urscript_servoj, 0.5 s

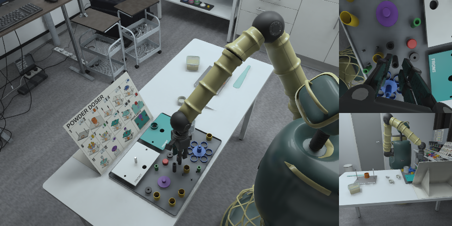R joints 147 -1 51 113 -34 -49 9, 528 166 85, 0 0 -100, 87 -49 0, 27. Torso joints 385. Base. Camera 160 798 1185, 37 -55 -75, -84 -55 -1
servoj([2.5636, -0.0135, 0.8891, 1.9714, -0.5854, -0.8603, 0.1502])
rq_move(194)
set_torso([0.385])
set_base([0.000, 0.000, 0.0000])

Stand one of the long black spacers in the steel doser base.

servoj([2.5441, -0.0391, 0.8650, 1.9858, -0.6012, -0.8083, 0.1611])
set_base([0.000, 0.000, 0.0002])
